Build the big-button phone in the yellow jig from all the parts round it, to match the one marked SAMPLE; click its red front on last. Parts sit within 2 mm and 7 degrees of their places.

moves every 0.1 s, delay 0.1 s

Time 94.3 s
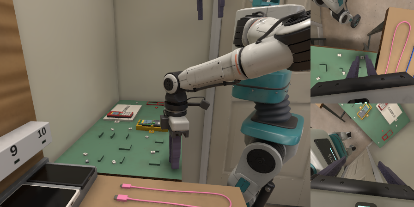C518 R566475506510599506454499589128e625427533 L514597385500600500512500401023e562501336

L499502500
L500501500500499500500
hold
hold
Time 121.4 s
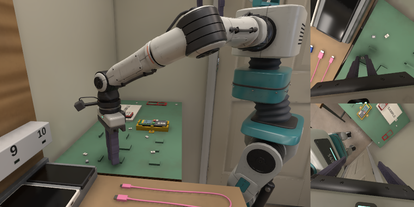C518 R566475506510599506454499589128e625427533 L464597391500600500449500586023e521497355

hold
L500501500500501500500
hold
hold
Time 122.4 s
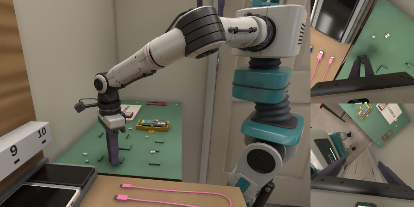C518 R566475506510599506454499589128e625427533 L464595391500600500450501586014e522497354

L509479516500484500500
L515484527500473500500
L519490537500465500500
L523496544500459500500
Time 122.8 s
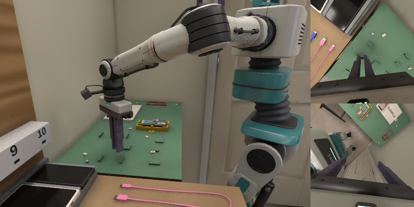C518 R566475506510599506454499589128e625427533 L470587402500600499421500561014e523496354

L525499546500455500500
L526500547501454500500
L526500548501454500500e482501518
L525500548501453499500e479500522
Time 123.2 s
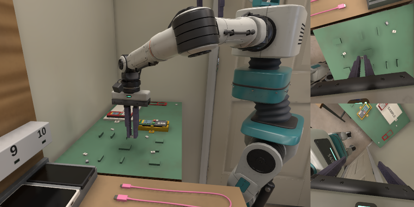C518 R566475506510599506454499589128e625426533 L480586421499600500400499505014e516497360

L525500548501453500500e478501526
L525501547500453500500e478501529
L525500547500453500500
L526500547501453500500
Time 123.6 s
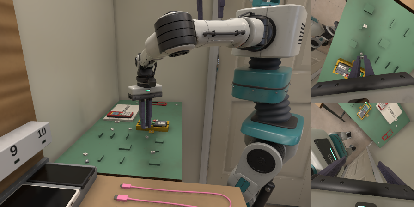C518 R566475506510599506454499589128e625427533 L492586442500600499421499438014e506498374

L524502544501457500500
L521503539501462500500
L516504530501470500500e489502531
Re500500500 L511505520500480499500e493501520
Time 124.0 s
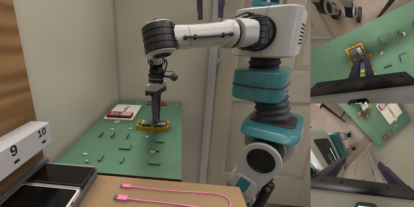C518 R566475506510599506454499589128e625427533 L502587460500600500472499404014e500500390

L505503511500489499500
L502502504501496500500
hold
hold
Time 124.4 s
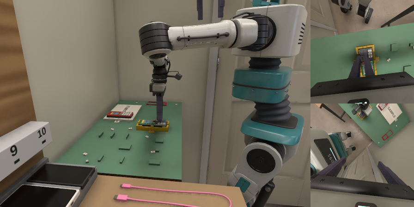C518 R566475506510599506454499589128e625427533 L504589464500600500486500401014e499501392

hold
hold
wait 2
L498500500500501500500
L496500500
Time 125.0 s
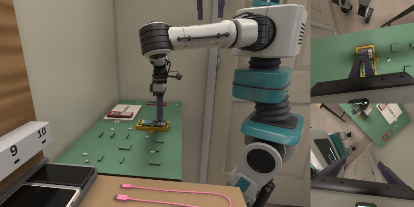C518 R566475506510599506454499589128e625427533 L504589464500600500485500401014e499501392

L497501500
L499502500
hold
L500501500500501500505
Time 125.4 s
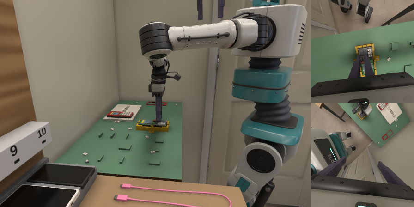C518 R566475506510599506454499589128e625427533 L503589464500600500485500401014e499501392

L500501500
hold
L501501500
hold
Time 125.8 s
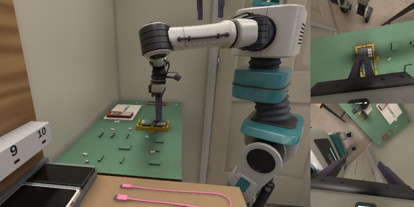C518 R566475506510599506454499589128e625427533 L503590464500600500484500401019e499501392

hold
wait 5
L500496501500500500504
L501493504
L505493514500503500500
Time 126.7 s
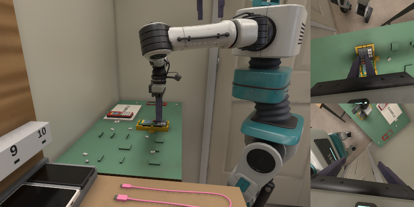C518 R566475506510599506454499589128e625427533 L504588465500600500484500401023e499501393

L509496525500506500500
L513498539499508500500
L517500551500510500500
L521500560500512500500e499504563
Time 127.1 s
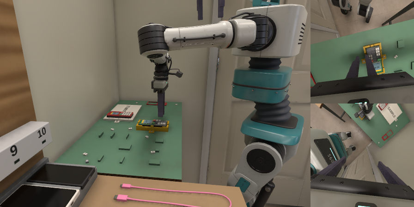C518 R566475506510599506454499589128e625427533 L508587479500600500474500403023e496502410

L523500564500514500500e505503568
L523500566501514501500e511502565
L523500566501514500500
L522500567501514500500
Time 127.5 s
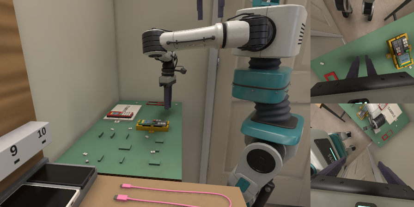C518 R566475506510599506454499589128e625427533 L520587511500600499452499412023e502503440

L523501566501514500500
L521503562501513501500
L519507555502512501500
L514511543502509500500
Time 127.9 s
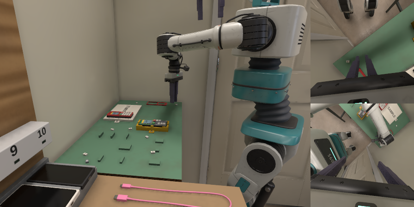C518 R566475506510599506454499589128e625427533 L529588535500600498437499422023e519507466

L509514531502506500500
L504513518501504501500
L500510508
L499506502
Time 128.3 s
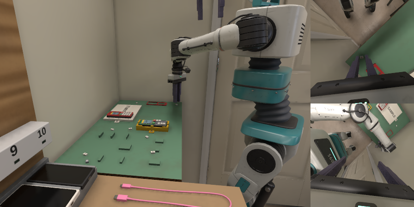C518 R566475506510599506454499589128e625427533 L533594547500600499431499428023e529510474

hold
L499500500501500500500
hold
hold
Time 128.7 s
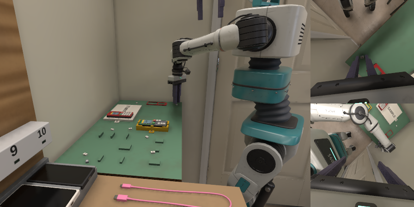C518 R566475506510599506454499589128e625427533 L533594547500600500431500428023e529510474

L500505501500499500500
L500510501
L500509500500499500500
L500505499500500500489
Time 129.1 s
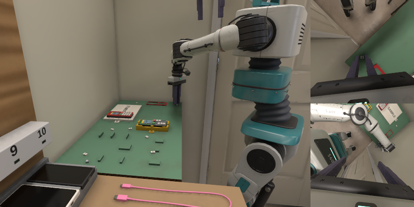C518 R566475506510599506454499589128e625427533 L533597547500600500432500427023e530512474

hold
L499501500500501500500
hold
hold
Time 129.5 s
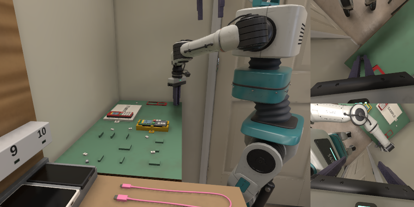C518 R566475506510599506454499589128e625427533 L533598547500600500431500428014e530512474

L501500500
hold
hold
hold
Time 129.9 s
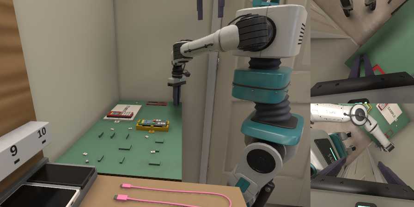C518 R566475506510599506454499589128e625427533 L533598547500600500431500428014e530512474

L499492500
L499483499500502500500
L498479492500507500500
L496479484500514500500
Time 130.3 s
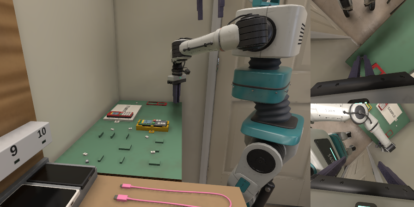C518 R566475506510599506454499589128e625427533 L533592545500600500427500431014e526509472

L491484472500524500500
L488490460500534500500
L484496449499544499500
L482499441499552499500
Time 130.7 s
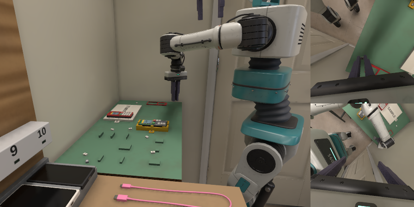C518 R566475506510599506454499589128e625427533 L527587529499600501403500475014e511504457

L481501436499555499500
L481501435499555500500
L481501436499556500500
L480501436498556500500
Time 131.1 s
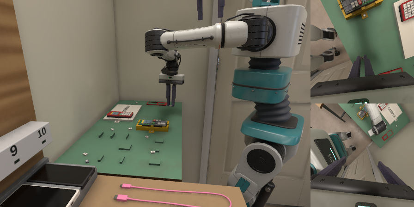C518 R566475506510599506454499589128e625427533 L518587497499600501424499565014e498501430

L481501436498555500500e492489439
L481501438498553500500
L483501446498547499500
L486501455499540499500
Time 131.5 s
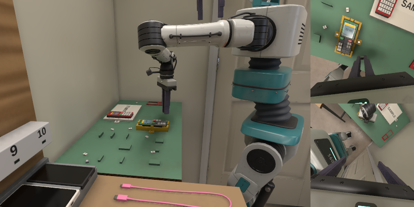C518 R566475506510599506454499589128e625427533 L510586474500600501482499598014e497498403

L490503467499529500500
L494504478499518500500
L497505489499509500500
L498505497
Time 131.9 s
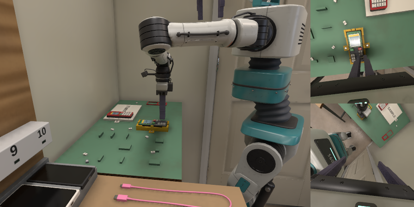C518 R566475506510599506454499589128e625427533 L507588464500600501514499599014e499498392

L499503500499500500500
L500501500499500500500
hold
hold
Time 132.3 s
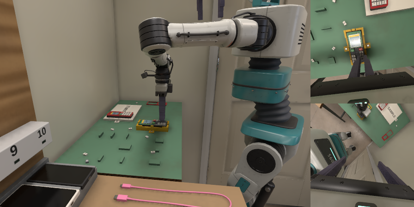C518 R566475506510599506454499589128e625427533 L507589464500600500514500599014e499498393

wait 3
L500501500
L500502499500499500500
L500502499
L500501500500500500505
L500501500
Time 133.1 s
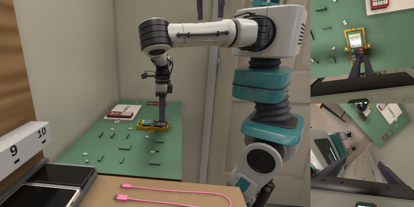C518 R566475506510599506454499589128e625427533 L507589464500600500513500599014e499498393

L500501500
hold
hold
hold
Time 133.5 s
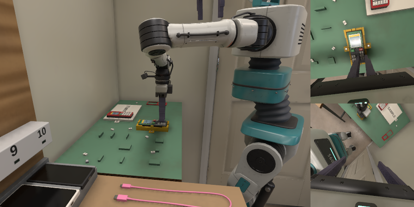C518 R566475506510599506454499589128e625427533 L507590464500600500514500599019e499498393

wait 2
L498496498500499500504
L494493494500497500500
L485494487500493500500
L476496480500488500500
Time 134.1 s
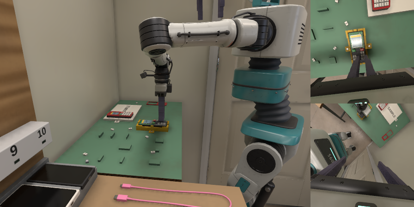C518 R566475506510599506454499589128e625427533 L505588462500600500510500599023e500497389

L465498470500483500500e510495472
L457500462500479500500
L451500458500476500500
L448500455500474500500
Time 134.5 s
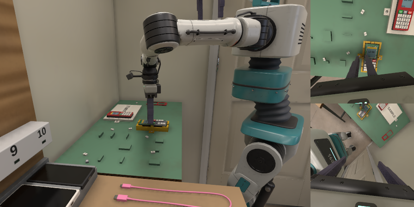C518 R566475506510599506454499589128e625427533 L485587445501600500477500597023e505496377

L447500454500474501500
L447501454499474501500
L447500454499474500500
L447501455500474500500
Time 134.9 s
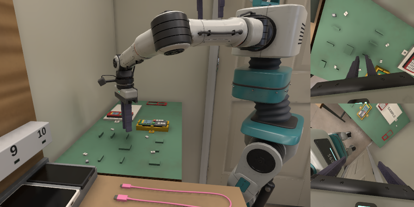C518 R566475506510599506454499589128e625427533 L464587427501600500444500583023e508497371

L449503457500475501500e494499508
L454507460499478501500
L462510468499482502500
L472514476499486501500
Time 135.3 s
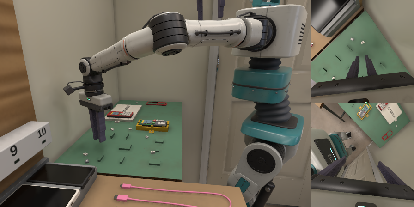C518 R566475506510599506454499589128e625427533 L441590407501600500416501555023e505498377

L481513486499492501500
L490510494499496501500
L496505498
hold
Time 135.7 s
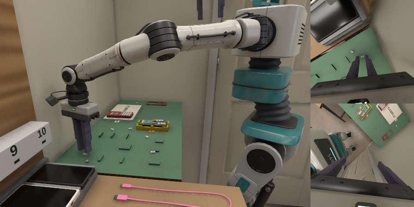C518 R566475506510599506454499589128e625427533 L436594403501600500412501547023e503501382

hold
L499505500
L499510500
L499509500
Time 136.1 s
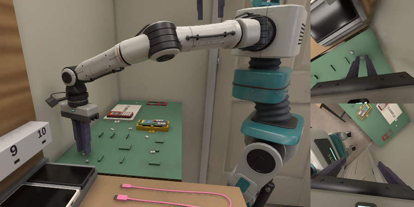C518 R566475506510599506454499589128e625427533 L435596403500600500412501547023e502502383

L500504501500500500489
L500501501
L500501500500499500500
hold
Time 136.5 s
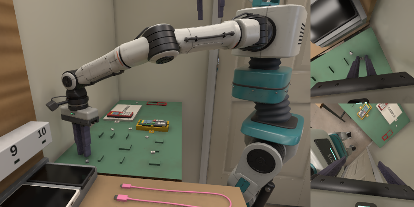C518 R566475506510599506454499589128e625427533 L435597403500600500412500547014e502503383

hold
hold
hold
L501492500
L503484502500501500500
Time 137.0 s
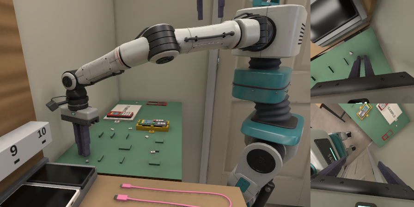C518 R566475506510599506454499589128e625427533 L435596403500600499412501547014e502502382

L508479507500504500500
L516478513500507500500
L527483522500512500500
L536490530500517500500
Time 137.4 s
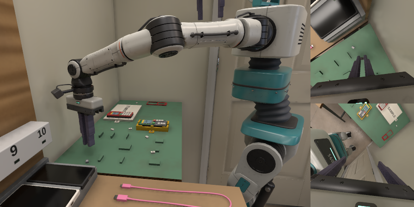C518 R566475506510599506454499589128e625427533 L445587411500600499420500559014e506498375

L545496537500522499500
L551499542501525499500
L554500544501525499500e501496496
L555501545500525499500
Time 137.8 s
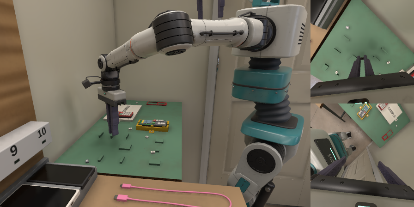C518 R566475506510599506454499589128e625427533 L468586429499600500447500585014e509496370

L555501546500526499500
L555501545500526499500
L554500545500526499500
L553500543500525499500e485499528
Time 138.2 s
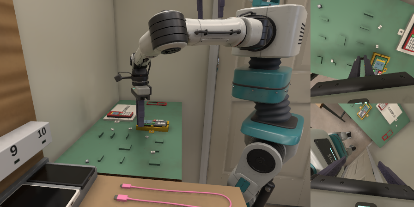C518 R566475506510599506454499589128e625427533 L489586447499600499479500598014e505497377

L548501538500522499500e486499530
L540501533501519499500e488500530
L530502524501514499500
L520504516500510499500
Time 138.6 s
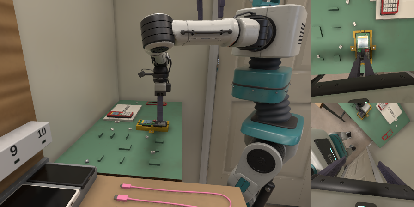C518 R566475506510599506454499589128e625427533 L507587461499600500509500600014e499496390

L511505509
L504504504501502499500
L501502501
hold
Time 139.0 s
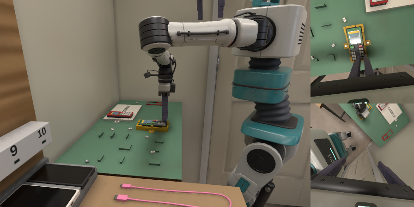C518 R566475506510599506454499589128e625427533 L510588463500600500514500599014e499497393

hold
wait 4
L499502500
L499503501
hold
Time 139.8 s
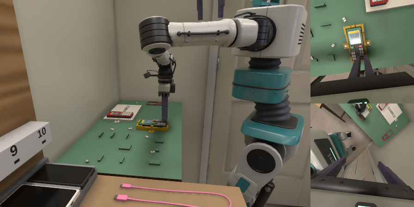C518 R566475506510599506454499589128e625427533 L510589463500600500514500599014e499498393

L500501500500500500505
hold
L500502500
hold
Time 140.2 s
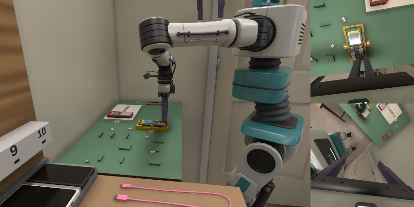C518 R566475506510599506454499589128e625427533 L510590463500600500514500599019e499498393

hold
hold
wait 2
L499496499500500500504
L497492497500499500500
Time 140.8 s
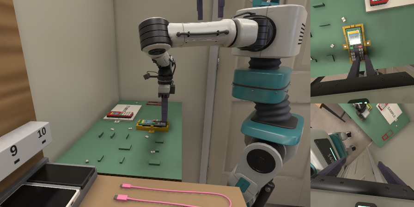C518 R566475506510599506454499589128e625427533 L510589463500600500514500599023e499498393

L492493491500498500500
L485496484499497500500
L475498474500495500500
L467500465500493500500
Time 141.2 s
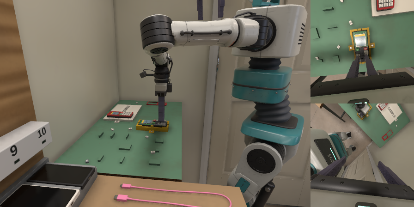C518 R566475506510599506454499589128e625427533 L503587456500600500509500600023e501497384

L460500457500491500500
L455500452500490500500
L452500450500490500500
L452501449499490500500
